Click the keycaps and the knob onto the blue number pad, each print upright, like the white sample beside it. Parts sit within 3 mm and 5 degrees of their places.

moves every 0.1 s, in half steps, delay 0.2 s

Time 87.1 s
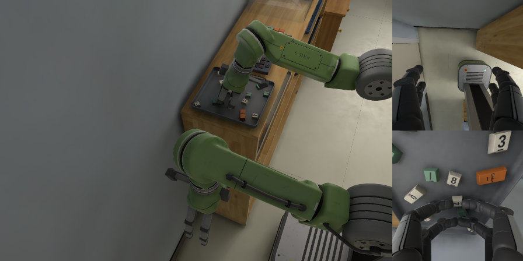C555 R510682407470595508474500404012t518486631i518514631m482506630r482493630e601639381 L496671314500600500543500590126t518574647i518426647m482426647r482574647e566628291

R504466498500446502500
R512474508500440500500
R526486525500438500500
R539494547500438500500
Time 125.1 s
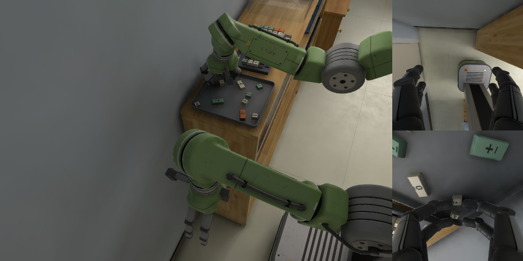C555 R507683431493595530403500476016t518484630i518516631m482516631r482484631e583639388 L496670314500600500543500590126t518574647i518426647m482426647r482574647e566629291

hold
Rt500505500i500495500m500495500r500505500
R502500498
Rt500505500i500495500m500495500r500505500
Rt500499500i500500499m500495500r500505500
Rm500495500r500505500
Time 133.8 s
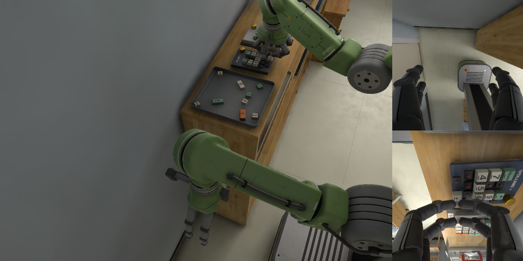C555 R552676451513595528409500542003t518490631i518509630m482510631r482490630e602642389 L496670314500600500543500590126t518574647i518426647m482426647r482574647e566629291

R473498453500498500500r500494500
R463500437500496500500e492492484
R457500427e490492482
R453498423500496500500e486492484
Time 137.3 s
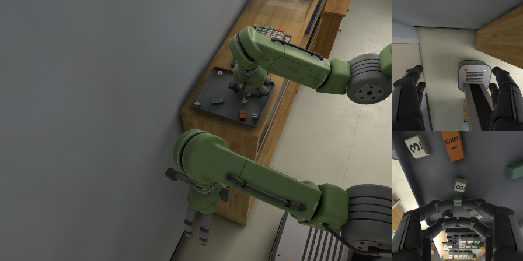C555 R531683415511595529407500536012t518486631i518514631m482507630r482493630e597642381 L496671314500600500543500590126t518574647i518426647m482426647r482574647e566629291

hold
hold
hold
R500492500500490500500
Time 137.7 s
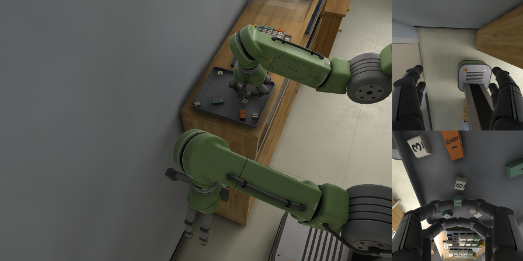C555 R531682415511595529407500536012t518487631i518515631m482507630r482493630e597642382 L496671314500600500543500590126t518574647i518426647m482426647r482574647e566629291

R498482500500478500500
R496470500500460500500
R494464500500446500500
R494470500500436500500
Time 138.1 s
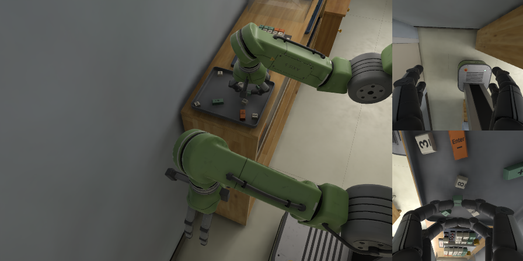C555 R530679415507595530402500521012t518487631i518515631m482507630r482493630e598642381 L496671314500600500543500590126t518574647i518426647m482426647r482574647e566629291

R494480500500432500500
R492490498500432500500
R492496498500432500500
R492500496500432500500
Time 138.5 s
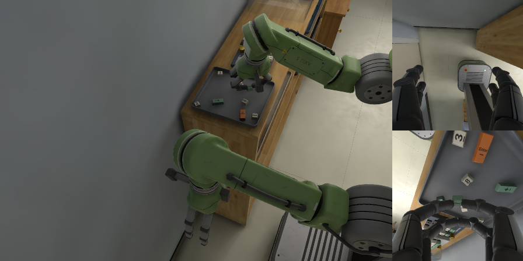C555 R528674415494595530402501479012t518487631i518515631m482507630r482493630e601642381 L496670314500600500543500590126t518574647i518426647m482426647r482574647e566629291

R492498494500432500500
R494498492500432500500
R496498492500432500500
R498500492500432500500
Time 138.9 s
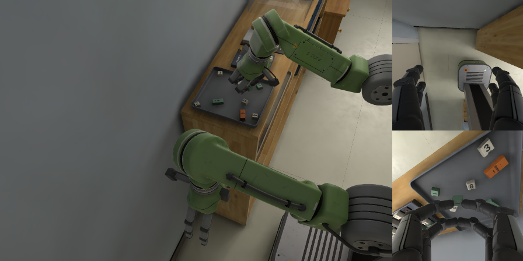C555 R525674414479595522429501430012t518487631i518515631m482506630r482493630e607643380 L496671314500600500543500590126t518574647i518426647m482426647r482574647e566629291

R498500494500432500500
R498498502500432500500
R500500512502432500500
R503500530502430500500
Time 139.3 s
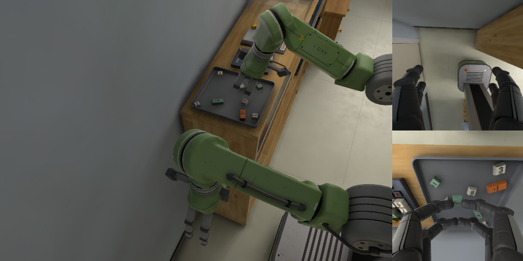C555 R524674413472595509471501404012t518487631i518515631m482506630r482493630e609643381 L496670314500600500543500590126t518574647i518426647m482426647r482574647e566629291

R505498544500432502500
R505498554500432500500
R507498558500430500500
R509498560502430500500
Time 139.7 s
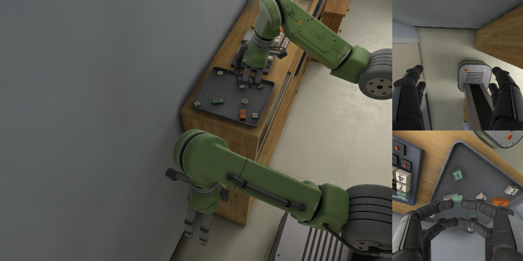C555 R524674419470595497514501401012t518487631i518515631m482506630r482493630e606641384 L496670314500600500543500590126t518574647i518426647m482426647r482574647e566629291

R509498560502432500500
R511498560502430500500
R511498560502432500500
R511498556502436502500
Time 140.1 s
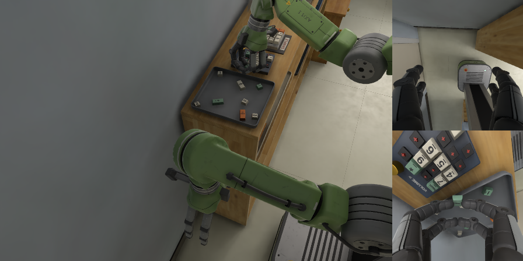C555 R526674433476595481565501424012t518487631i518515631m482506630r482493630e597635396 L496670314500600500543500590126t518574647i518426647m482426647r482574647e566629291

R511498548502444500500
R509496534502460500500
R506496520502476500500
R504496508500488500500
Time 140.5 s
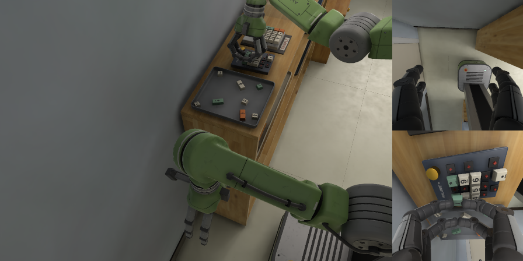C555 R528674443485595474589501455012t518487631i518515631m482506630r482493630e591627406 L496670314500600500543500590126t518574647i518426647m482426647r482574647e566629291

hold
hold
hold
hold
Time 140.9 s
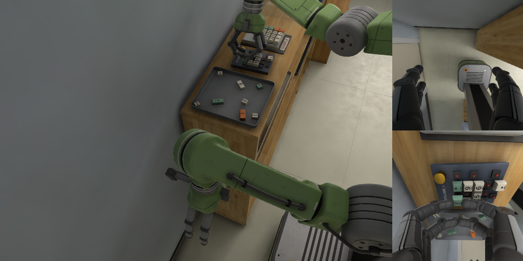C555 R529674444487595473592501460012t518487631i518515631m482506630r482493630e590626407 L496670314500600500543500590126t518574647i518426647m482426647r482574647e566629291

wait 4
R502506498502500502500
R502514498
R502516498500502502500
R500512500
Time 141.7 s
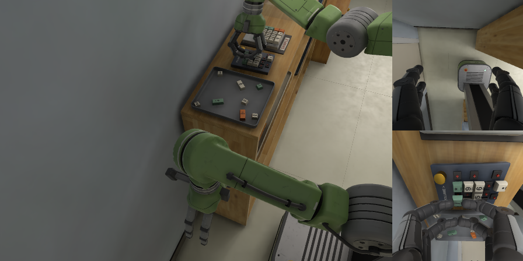C555 R529676444486595473592502460012t518487631i518515631m482506630r482493630e591627406 L496670314500600500543500590126t518574647i518426647m482426647r482574647e566629291

R502508500
R502504498
R502502498
hold
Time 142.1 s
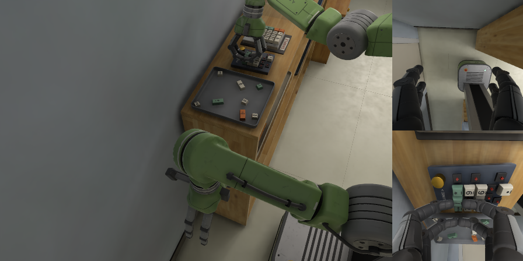C555 R528678445485595473591503459012t518487631i518515631m482506630r482493630e591628406 L496670314500600500543500590126t518574647i518426647m482426647r482574647e566629291

hold
hold
Rt500502499i500497499m500499499r500501499
R502498498t500499500i500499500m500499500r500501500
Ri500501500m500501500r500499500
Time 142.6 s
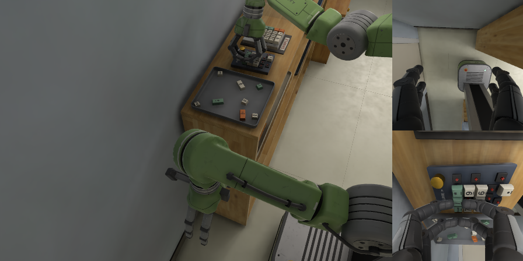C555 R528678444485595473591503459012t518487631i518515631m482507630r482493630e591628406 L496670314500600500543500590126t518574647i518426647m482426647r482574647e566629291

Rt500498500i500502500m500502500r500498500
Rt500497500i500503500m500503500r500497500
Rt500496500i500504500m500506500r500494500
R500492498500500498500t500499500m500507500r500493500
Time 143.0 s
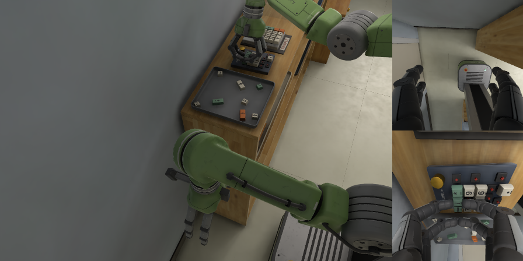C555 R528678444485595473591503459014t518485631i518516631m482508630r482492630e591628406 L496670314500600500543500590126t518574647i518426647m482426647r482574647e566629291

R500486498498500496500
R500488500i500500499
Ri500498499
R502496500i500497500
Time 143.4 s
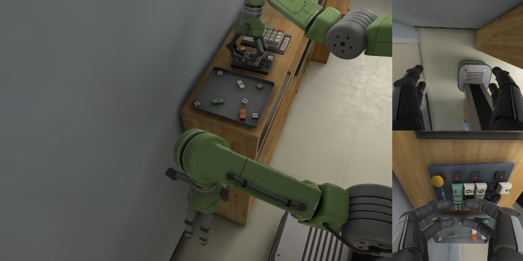C555 R528677444487595473591501459020t518483631i518519631m482514630r482486630e590627407 L496670314500600500543500590126t518574647i518426647m482426647r482574647e566629291

hold
R502498498
hold
hold
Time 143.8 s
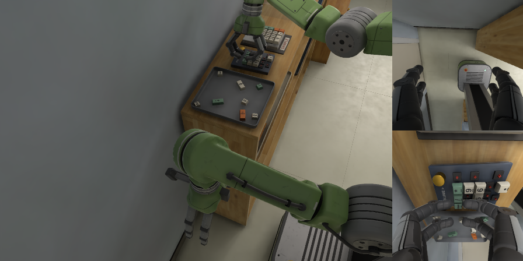C555 R528676444487595472591501459016t518484631i518516631m482515630r482485630e590627407 L496670314500600500543500590126t518574647i518426647m482426647r482574647e566629291

hold
R502500498t500505500i500495500m500496501r500504501
hold
R502500496t500505499i500495499m500495500r500505500
R500500496t500501499m500498499r500502499
R500500496498500498500t500503498i500494497m500495497r500505497
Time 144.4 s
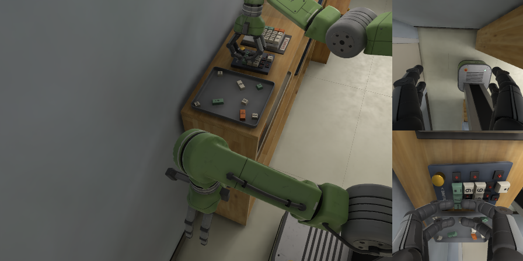C555 R528676444487595472591501459008t518488631i518512631m482512631r482488631e590627407 L496670314500600500543500590126t518574647i518426647m482426647r482574647e566629291

R502502498t500499500i500499500m500499500r500501500
R502504498t500501500i500497499m500496499r500504499
R502506498t500500501i500502501m500501501r500499501
R502514496r500499501
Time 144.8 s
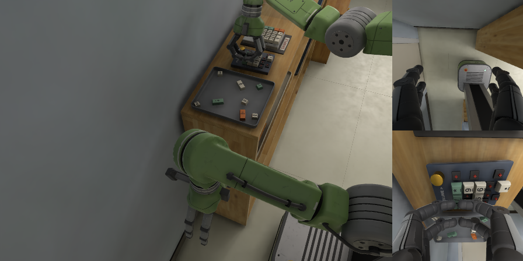C555 R528677444488595471591499459003t518490630i518508630m482509630r482491630e590627407 L496670314500600500543500590126t518574647i518426647m482426647r482574647e566629291

R504522494i500502501m500502501
R504532492t500499502i500502502
R504538492t500499503i500502503
R506538492t500499502i500500502m500498499r500502499
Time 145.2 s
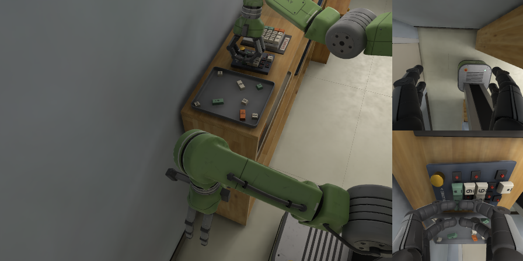C555 R528678444487595473591501459002t518491628i518509628m482509630r482491630e590627407 L496670313500600500543500590126t518574647i518426647m482426647r482574647e566629291

R508534492t500501502i500496501m500495497r500505497
R506526494t500503501i500494500m500492495r500508495
R506512496m500494497
R504498500r500505498
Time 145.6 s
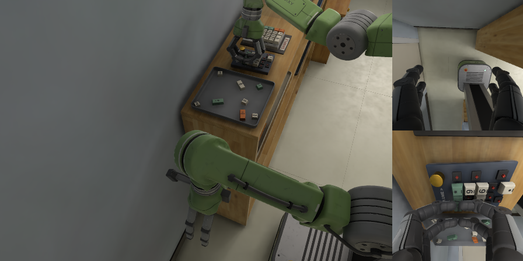C555 R528678444487596474591501459001t518491626i518509626m482507629r482493629e590628406 L496670313500600500543500590126t518574647i518426647m482426647r482574647e566629291

R502486502
R502484500i500496500m500496498r500504498
R504484498t500497503i500504503m500504502r500496502
hold
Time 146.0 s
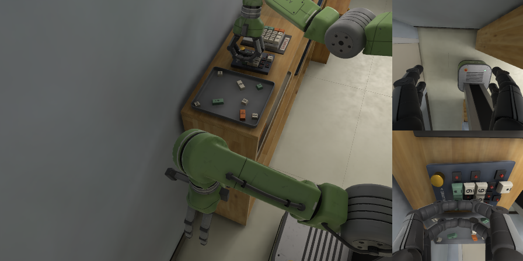C555 R528677444488595472591499459000t518493628i518506628m482506629r482494629e589627407 L495671314500600500543500590126t518574647i518426647m482426647r482574647e566629291

hold
hold
hold
hold
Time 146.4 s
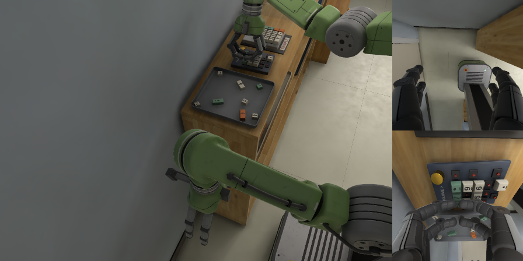C555 R528676444488595472591499459003t518490631i518510630m482510630r482490630e590627407 L496670314500600500543500590126t518574647i518426647m482426647r482574647e566629291

hold
R504496484500490502500t500494500i500505500m500505500r500494500
R505496468500478502500i500506500m500506500
R507498444502460500500
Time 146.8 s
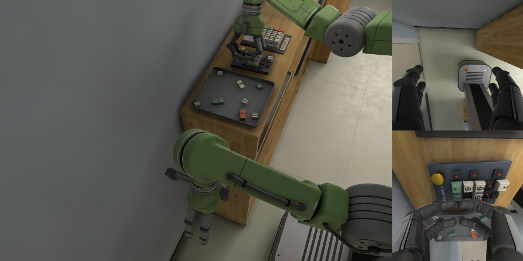C555 R528675443488595471592500461006t518489631i518511630m482511630r482489631e590626407 L496670314500600500543500590126t518574647i518426647m482426647r482574647e566629291

R509498426502446500500r500497500
R510500412500438500500t500499500
R510500410498436500500
R510500412498434498500
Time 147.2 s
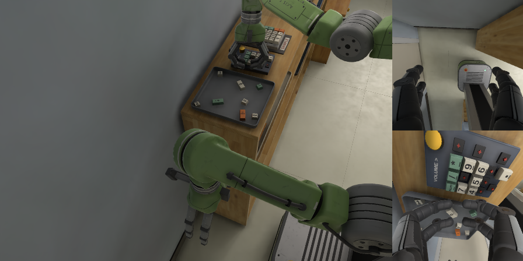C555 R530675431497595470600501490015t518484631i518516630m482516630r482484630e591626402 L496670314500600500543500590126t518574647i518426647m482426647r482574647e566629291

R512498414500432498500
R512500414500434500500
R510500414498434500500
R510500416498434500500
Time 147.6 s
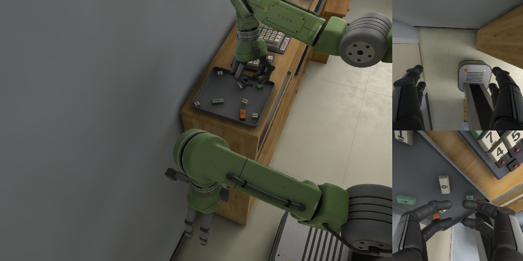C555 R533675410513595473590500543016t518484631i518516630m482516630r482484631e593621391 L496670314500600500543500590126t518574647i518426647m482426647r482574647e566629291

R508500418498434500500
R507510426498440500500
R507520434500448500500
R505520454500464500500
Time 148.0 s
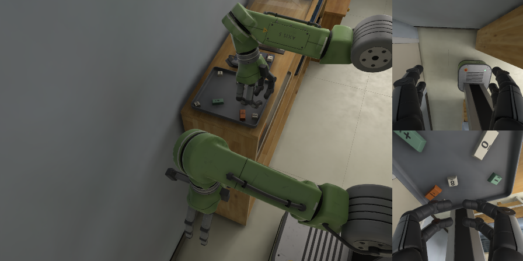C555 R535676395523595480564500577016t518484631i518516630m482516630r482484631e594618385 L496670314500600500543500590126t518574647i518426647m482426647r482574647e566629291

R503514472498478500500
R504508488498490500500
hold
R502498500
